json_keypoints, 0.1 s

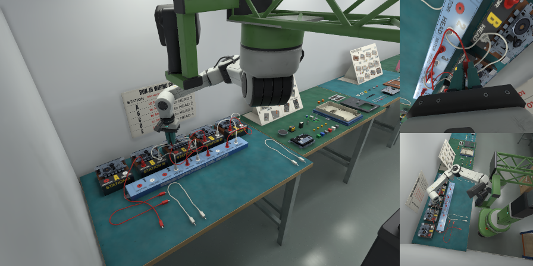R 851 71 153, 4 -4 -100, 74 68 0, 12. Base. Camera -74 448 812, 73 -43 -53, -54 -84 -5
{"arm": {"points": [845.3, 76.4, 272.3, 838.8, 60.2, 152.5, 862.3, 81.9, 152.6]}, "base": [0.0, 0.0, 0.000]}

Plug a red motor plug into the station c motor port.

{"arm": {"points": [842.5, 67.3, 271.9, 843.3, 55.0, 152.1, 854.4, 71.6, 152.1]}, "base": [0.0, -0.1, 0.000]}
